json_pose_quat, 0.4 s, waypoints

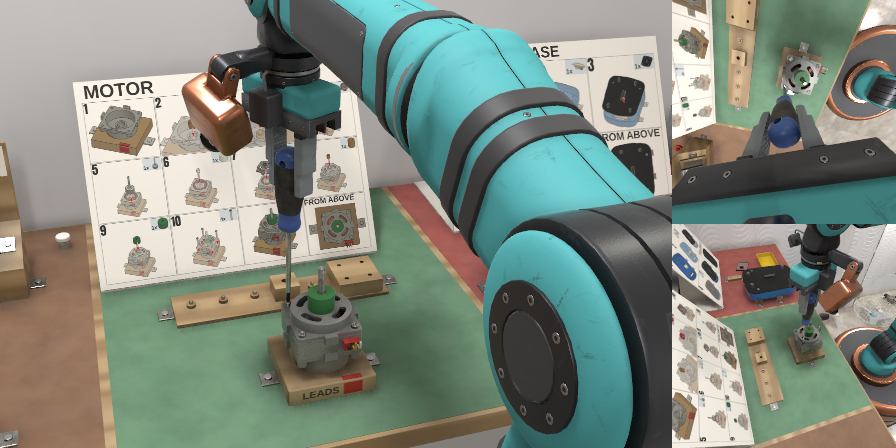R 557 -76 256, 1 0 -100, -96 -27 -1, 33. Camera -180 280 655, 76 -43 -49, -48 -88 2
{"arm": {"position": [0.557, -0.076, 0.256], "rotation": [0.001, -0.796, 0.605, -0.003], "gripper": 0.033}}

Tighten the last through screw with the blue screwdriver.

{"arm": {"position": [0.552, -0.074, 0.253], "rotation": [-0.004, -0.440, 0.898, 0.000], "gripper": 0.001}}
